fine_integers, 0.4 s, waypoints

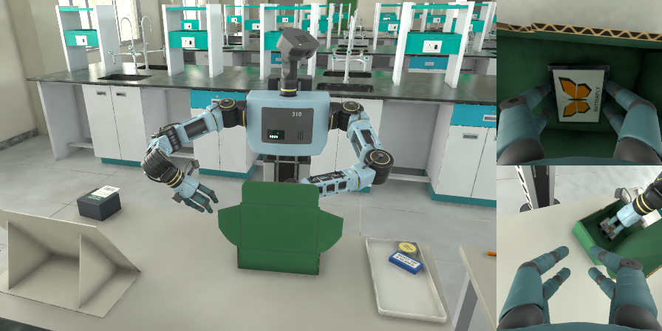R 478 -234 185, -32 57 -76, 57 76 33, 28, tips 19 -22 131, 19 22 131, -19 22 131, -19 -22 131. L 463 34 19, 0 -1 -100, -6 100 -1, 70, tips 19 42 131, 19 -44 131, -19 -44 131, -19 43 131. Base. Camera 1485 40 771, -91 -13 -40, -14 99 -1
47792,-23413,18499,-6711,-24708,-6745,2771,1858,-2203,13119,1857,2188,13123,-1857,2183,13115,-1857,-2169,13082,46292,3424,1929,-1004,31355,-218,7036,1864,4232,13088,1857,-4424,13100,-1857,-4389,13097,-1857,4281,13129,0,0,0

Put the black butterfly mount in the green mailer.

47807,-23393,18496,-6713,-24712,-6734,2775,1858,-2225,13124,1857,2225,13131,-1857,2194,13145,-1857,-2251,13119,46300,3401,1955,-1007,31359,-207,8117,1864,4893,13094,1857,-4921,13097,-1857,-4885,13095,-1857,4760,13134,-5,-25,-2
